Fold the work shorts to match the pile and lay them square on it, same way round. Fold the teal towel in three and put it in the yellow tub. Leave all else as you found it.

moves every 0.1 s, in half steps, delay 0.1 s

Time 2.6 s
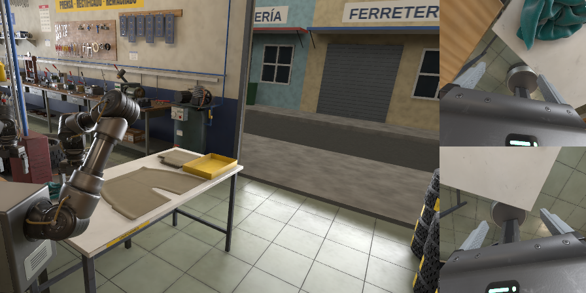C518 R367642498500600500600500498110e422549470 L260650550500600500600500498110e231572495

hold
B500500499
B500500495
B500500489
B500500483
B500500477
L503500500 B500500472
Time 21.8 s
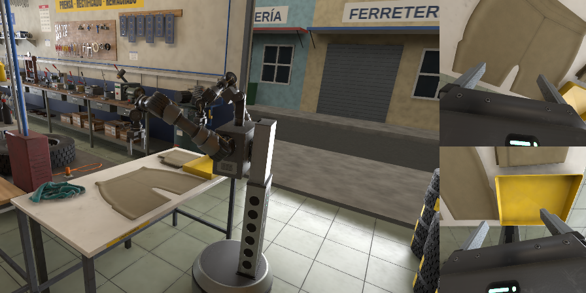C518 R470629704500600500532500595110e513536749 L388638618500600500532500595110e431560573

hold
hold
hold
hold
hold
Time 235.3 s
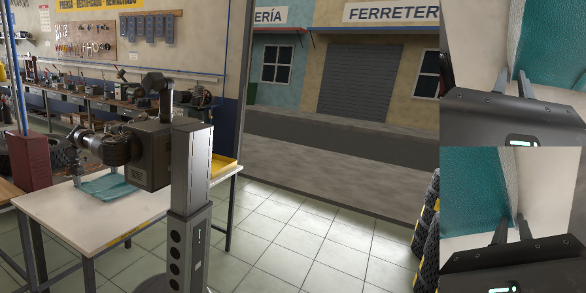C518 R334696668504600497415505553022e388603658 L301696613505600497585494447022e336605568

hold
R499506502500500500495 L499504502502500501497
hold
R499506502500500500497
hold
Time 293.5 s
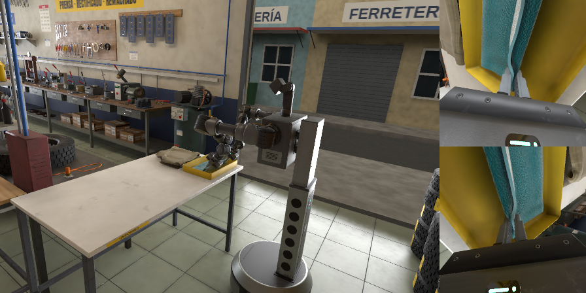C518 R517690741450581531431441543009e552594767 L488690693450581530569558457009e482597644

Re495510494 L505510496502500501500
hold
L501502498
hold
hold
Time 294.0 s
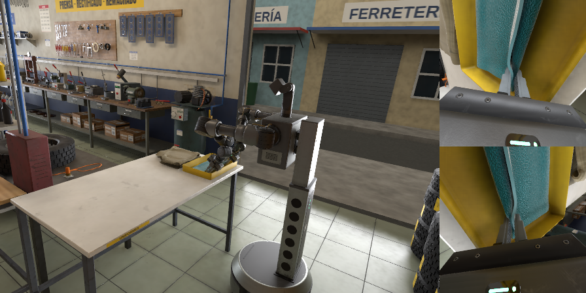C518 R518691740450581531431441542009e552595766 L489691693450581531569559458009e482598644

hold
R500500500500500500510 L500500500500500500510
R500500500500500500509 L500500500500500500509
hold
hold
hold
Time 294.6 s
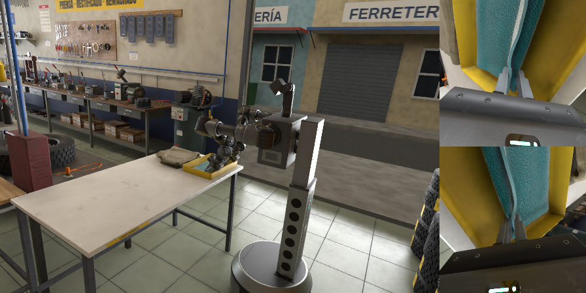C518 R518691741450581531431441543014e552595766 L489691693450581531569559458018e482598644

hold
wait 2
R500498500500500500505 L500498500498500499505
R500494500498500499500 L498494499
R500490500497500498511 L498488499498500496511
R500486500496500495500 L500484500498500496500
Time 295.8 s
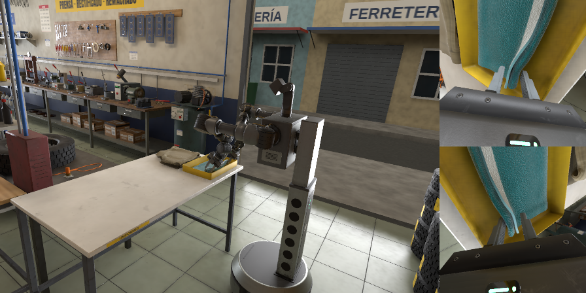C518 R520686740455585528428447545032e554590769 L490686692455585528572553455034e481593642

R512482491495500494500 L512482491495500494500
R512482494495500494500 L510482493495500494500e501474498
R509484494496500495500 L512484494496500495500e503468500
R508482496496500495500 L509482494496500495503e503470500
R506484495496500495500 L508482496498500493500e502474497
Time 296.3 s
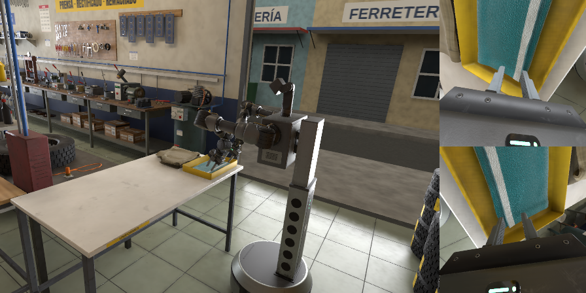C518 R522682738460588525425453546035e555586770 L493682690460588525575547454034e482587641

R505480496496500495503 L504480498496500495500
R502482497496500495500 L504482498496500495500
R501480498498500496500 L501480498496500495500
R501480498498500496500 L501480498
R501480498498500496500 L500482500498500496500
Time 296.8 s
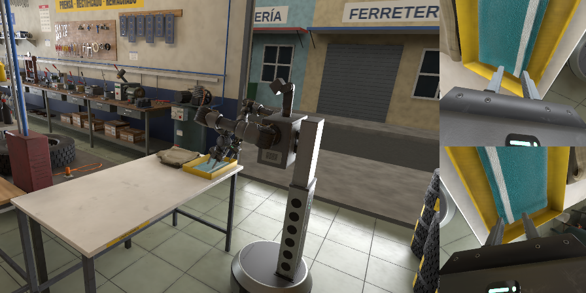C518 R523678738463590523424456547038e557582771 L493678690463590522577543452037e482582640

R500482500498500496500 L501482498498500496503
R502486501498500496500 L500484500
R502488501e504484501 L500488500498500499500
R500492500e503486500 L500492500
hold
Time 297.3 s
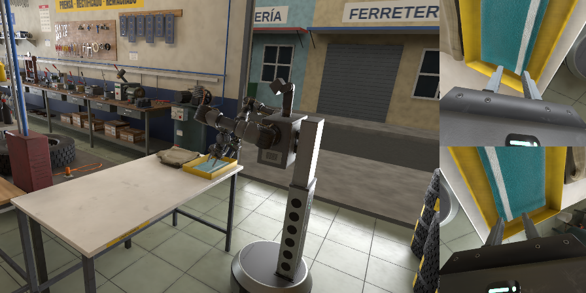C518 R523675738465591522422459548038e559578772 L493674690465591521578541452040e481579638

hold
hold
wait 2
R500482500500500500513 L500484500500500500510
R499464502500500500532 L499464502500500500529
R495438504 L495440504e514432491
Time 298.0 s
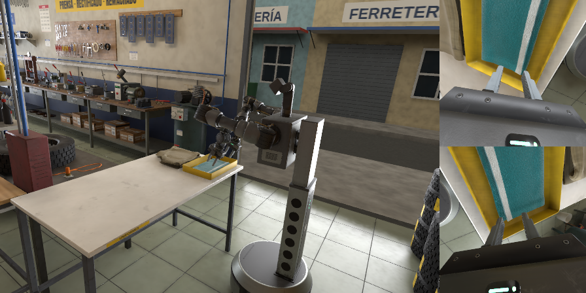C518 R523672738465591521422459548040e559575772 L493672690465591521578541452044e482577638

R494426505500500500540e525430496 L492426507500500500540e519416484
R490418507500500500532e531422496 L490418507500500500528e518416479
R488418509500500500525e532428497 L487418508500500500521e513434472
R483420510e534442501 L481420508e512444471
R481422516502500501507e536448502 L477422510502500501507e513448470
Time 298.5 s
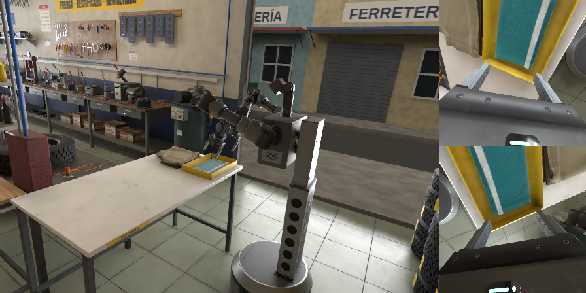C518 R520654739465591522422459548094e566560771 L490654691465591522577541452094e486560633

R478422519e536452505 L474420511
R480422523502500504506e536456505 L473422510502500504506
R480428523e536454499 L468428509
R480436523503500502503e534448491 L471436508500500503503
R482450521502500501500e527456488 L474450508502500501500
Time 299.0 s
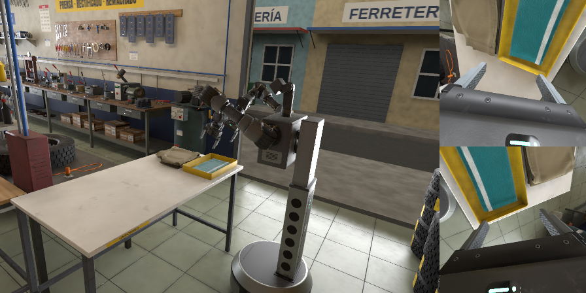C518 R515636744463590523423457547110e575548772 L484636694463590522577543452110e489550626

R485462514 L481464506
R491480508 L489482502
L496492502
hold
hold
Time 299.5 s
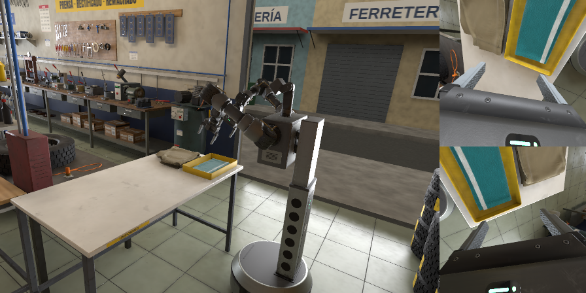C518 R513631746463590523423457547110e577545771 L481631694463590523576544453110e489548624

hold
hold
hold
hold
hold
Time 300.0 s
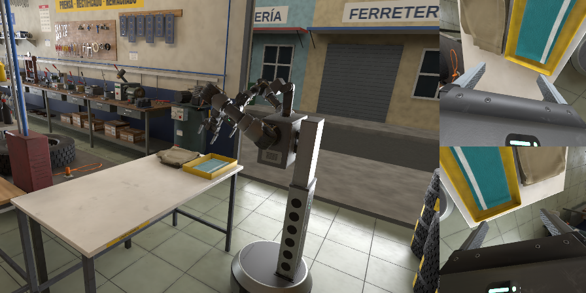C518 R513631746463590523423456547110e577545771 L481631694463590523576544453110e489548625

hold
hold
hold
hold
hold
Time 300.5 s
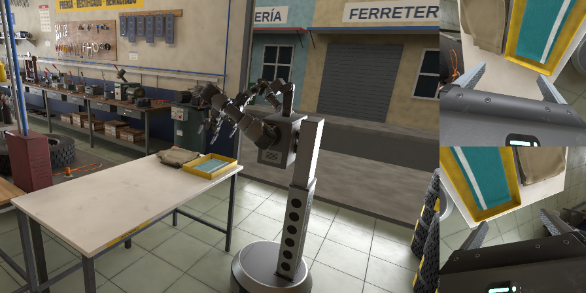C518 R513631746463590523423456547110e577545771 L481631694463590523576544453110e489548625

done
